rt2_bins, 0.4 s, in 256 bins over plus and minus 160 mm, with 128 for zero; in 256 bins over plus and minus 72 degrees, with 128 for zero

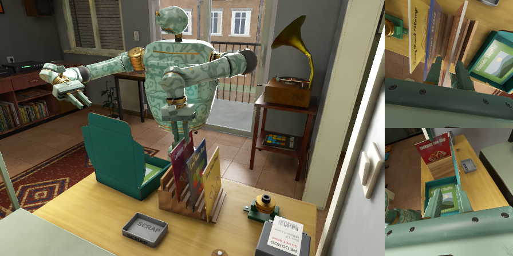R 507 -214 347, 16 85 -50, 98 -18 0, 28. L 514 216 273, 0 12 -99, 1 -99 -12, 28. Base. Camera 1243 522 662, -86 -31 -40, -35 94 1

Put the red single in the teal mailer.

0 128 128 128 128 128 128 190 129 130 114 128 128 128 190 128 128 128
